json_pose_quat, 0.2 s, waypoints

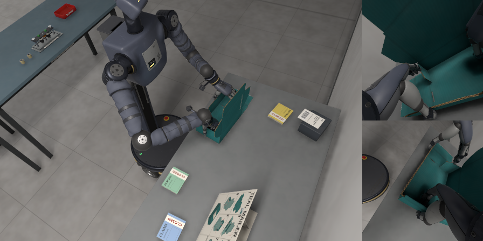R 475 -94 38, -5 -29 -96, 15 95 -29, 18, tips 15 30 124, 24 62 125, 7 63 124, -10 43 56, -22 42 51. L 481 122 70, 11 0 -99, -99 -4 -11, 96, tips 15 17 120, 21 -111 121, 4 -111 122, -12 -111 119, -28 -109 99. Base. Camera 837 -761 1255, -36 45 -82, 86 51 -10
{"right": {"position": [0.475, -0.094, 0.038], "rotation": [0.012, -0.076, -0.986, 0.147], "gripper": 0.018, "thumb": [0.015, 0.030, 0.124], "index": [0.024, 0.062, 0.125], "middle": [0.007, 0.063, 0.124], "ring": [-0.010, 0.043, 0.056], "little": [-0.022, 0.042, 0.051]}, "left": {"position": [0.481, 0.122, 0.070], "rotation": [0.037, -0.719, 0.693, -0.037], "gripper": 0.096, "thumb": [0.015, 0.017, 0.120], "index": [0.021, -0.111, 0.121], "middle": [0.004, -0.111, 0.122], "ring": [-0.012, -0.111, 0.119], "little": [-0.028, -0.109, 0.099]}, "base": [0.000, 0.000, 0.000]}

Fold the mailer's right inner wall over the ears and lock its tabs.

{"right": {"position": [0.475, -0.094, 0.048], "rotation": [0.010, -0.081, -0.992, 0.101], "gripper": 0.023, "thumb": [0.015, 0.028, 0.123], "index": [0.023, 0.065, 0.124], "middle": [0.007, 0.066, 0.124], "little": [-0.021, 0.042, 0.051]}, "left": {"position": [0.480, 0.122, 0.067], "rotation": [0.033, -0.719, 0.693, -0.031], "thumb": [0.015, 0.016, 0.121], "index": [0.021, -0.107, 0.121]}}
